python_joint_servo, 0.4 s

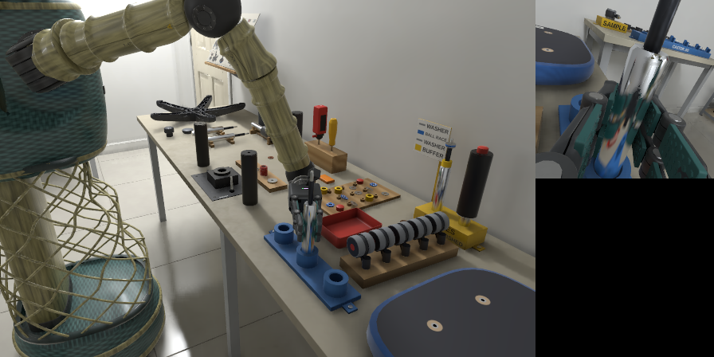R joints 114 41 6 93 73 96 159, 588 -745 108, -38 -91 -17, -92 38 1, 26. Torso joints 602. Base. Camera 225 -1370 561, 35 84 -42, 92 -39 0
arm.servo_j([1.996, 0.722, 0.097, 1.625, 1.282, 1.681, 2.769])
arm.gripper.move(0.026)
torso.move(0.602)
base.move(0.000, 0.000, 0.000)

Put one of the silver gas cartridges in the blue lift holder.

arm.servo_j([1.994, 0.722, 0.097, 1.623, 1.282, 1.680, 2.768])
arm.gripper.move(0.047)
